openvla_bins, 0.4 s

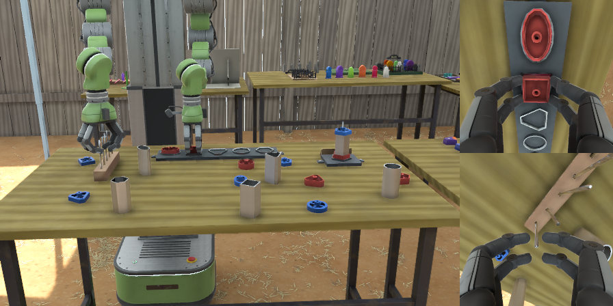R -372 -3 1290, 1 96 28, 75 -19 64, 16, tips 18 -16 131, 18 16 130, -18 16 130, -18 -16 131. L -124 -20 1514, 2 95 31, -3 -31 95, 39, tips 18 27 146, 18 -28 146, -18 -28 146, -18 27 146. Base. Camera 478, -2 -95 -31

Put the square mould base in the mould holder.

128 157 138 128 128 128 32 128 128 128 128 128 128 128 128 128 128 128 128 128 128 128 128 128 128 48 128 128 128 128 128 128 128 128 128 128 128 128 128 128 128
